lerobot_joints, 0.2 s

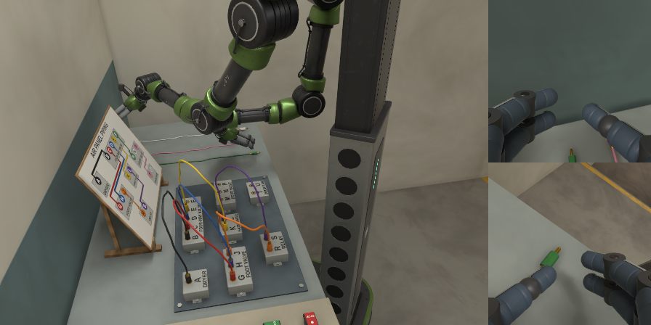R joints -37 0 92 -40 -105 -154, 341 -143 69, -49 -57 -66, -87 31 38, 23, tips 0 -21 146, 12 19 146, -12 19 147. L joints -18 31 68 -3 -48 106, 796 91 204, 65 47 -60, 39 -88 -28, 22, tips 0 20 145, 12 -19 147, -12 -19 147. Torso joints 724. Base. Camera -290 1004 822, 42 -73 -54, -88 -46 -6
{"right_j1.pos": -36.6, "right_j2.pos": 0.0, "right_j3.pos": 91.8, "right_j4.pos": -40.0, "right_j5.pos": -104.7, "right_j6.pos": -154.1, "right_grip.pos": 18, "right_thumb_x.pos": 0.0, "right_thumb_y.pos": -20.7, "right_thumb_z.pos": 145.5, "right_index_x.pos": 11.5, "right_index_y.pos": 18.8, "right_index_z.pos": 146.3, "right_middle_x.pos": -11.5, "right_middle_y.pos": 19.2, "right_middle_z.pos": 147.0, "left_j1.pos": -17.8, "left_j2.pos": 30.6, "left_j3.pos": 68.3, "left_j4.pos": -2.5, "left_j5.pos": -48.3, "left_j6.pos": 106.1, "left_grip.pos": 18, "left_thumb_x.pos": 0.0, "left_thumb_y.pos": 20.1, "left_thumb_z.pos": 145.2, "left_index_x.pos": 11.5, "left_index_y.pos": -19.1, "left_index_z.pos": 146.6, "left_middle_x.pos": -11.5, "left_middle_y.pos": -19.3, "left_middle_z.pos": 146.6, "t1.pos": 723.6, "forward.pos": 0.0, "left.pos": 0.0, "turn_left.pos": 0.0}

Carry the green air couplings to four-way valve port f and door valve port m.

{"right_j1.pos": -34.6, "right_j2.pos": -0.8, "right_j3.pos": 90.2, "right_j4.pos": -43.3, "right_j5.pos": -106.0, "right_j6.pos": -155.3, "right_grip.pos": 18, "right_thumb_x.pos": 0.0, "right_thumb_y.pos": -21.2, "right_thumb_z.pos": 145.7, "right_index_x.pos": 11.5, "right_index_y.pos": 19.4, "right_index_z.pos": 146.7, "right_middle_x.pos": -11.5, "right_middle_y.pos": 19.3, "right_middle_z.pos": 147.0, "left_j1.pos": -17.5, "left_j2.pos": 30.2, "left_j3.pos": 56.0, "left_j4.pos": -1.4, "left_j5.pos": -36.3, "left_j6.pos": 100.2, "left_grip.pos": 18, "left_thumb_x.pos": 0.0, "left_thumb_y.pos": 20.6, "left_thumb_z.pos": 145.5, "left_index_x.pos": 11.5, "left_index_y.pos": -18.9, "left_index_z.pos": 146.8, "left_middle_x.pos": -11.5, "left_middle_y.pos": -19.6, "left_middle_z.pos": 146.7, "t1.pos": 723.6, "forward.pos": 0.0, "left.pos": -0.2, "turn_left.pos": 0.0}
